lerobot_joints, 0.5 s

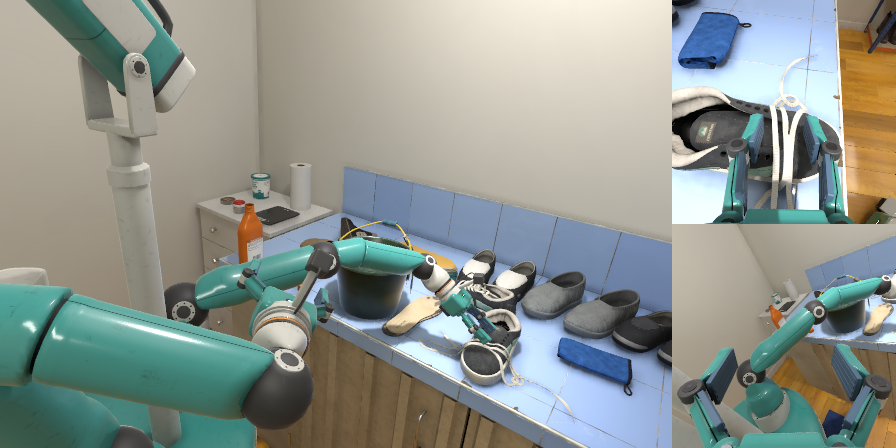R joints 5 -15 127 67 83 93, 292 -78 436, 4 100 -7, 90 -7 -42, 96. L joints 13 68 35 36 45 103, 805 228 102, 65 -50 -57, -61 -79 0, 44. Torso joints 558. Camera 296 -619 744, 11 92 -37, 99 -10 5
{"right_j1.pos": 5.0, "right_j2.pos": -15.4, "right_j3.pos": 127.5, "right_j4.pos": 66.7, "right_j5.pos": 83.1, "right_j6.pos": 92.9, "right_grip.pos": 100, "left_j1.pos": 13.0, "left_j2.pos": 67.7, "left_j3.pos": 34.6, "left_j4.pos": 36.0, "left_j5.pos": 44.9, "left_j6.pos": 102.8, "left_grip.pos": 46, "t1.pos": 558.1}

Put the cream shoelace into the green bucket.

{"right_j1.pos": 5.0, "right_j2.pos": -15.4, "right_j3.pos": 127.5, "right_j4.pos": 66.7, "right_j5.pos": 83.1, "right_j6.pos": 92.9, "right_grip.pos": 100, "left_j1.pos": 12.9, "left_j2.pos": 69.4, "left_j3.pos": 33.6, "left_j4.pos": 36.3, "left_j5.pos": 44.3, "left_j6.pos": 102.4, "left_grip.pos": 46, "t1.pos": 558.1}
